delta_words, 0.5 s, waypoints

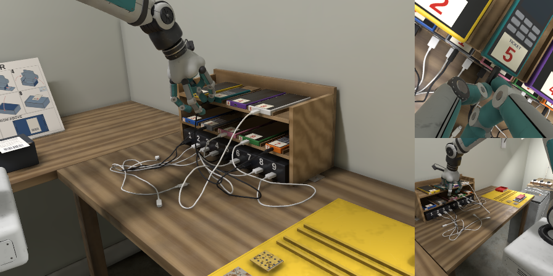R -29 278 1070, 39 89 25, 39 9 -92, 28, tips 0 1 141, -20 7 93, 15 7 149, -29 39 146, -46 -15 147. Base. Camera 459, -2 34 94, 100 7 0

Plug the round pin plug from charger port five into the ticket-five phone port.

R right 1 down 4 away 1 tipaway 0 open 14t500481500i500500500m500508499r500500500l500500500 B500500500
